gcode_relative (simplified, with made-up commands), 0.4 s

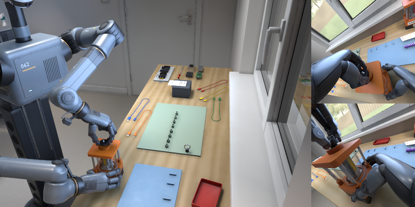R 527 -86 59, -40 77 -50, 89 46 0, 93, tips 17 -9 122, 28 99 124, 6 100 125, -17 99 122. L 517 -61 193, 0 0 -100, -68 -73 0, 23, tips 16 -25 124, 25 -65 125, 6 -66 124, -13 -40 61. Base. Camera 1133 -595 797, -50 71 -49, 83 56 -3

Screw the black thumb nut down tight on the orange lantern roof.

T1 G91 G1 X0.0 Y0.0 Z0.0 A0.0 B0.0 C0.0 S77.8
T1 M100 (ring) -1.0 0.2 -0.8
T2 G91 G1 X-1.8 Y-0.6 Z-0.1 A-0.4 B0.4 C-46.5 S8.5
T2 M100 (thumb) -0.3 -1.7 -0.8
T2 M100 (ring) 0.0 -1.0 -1.4
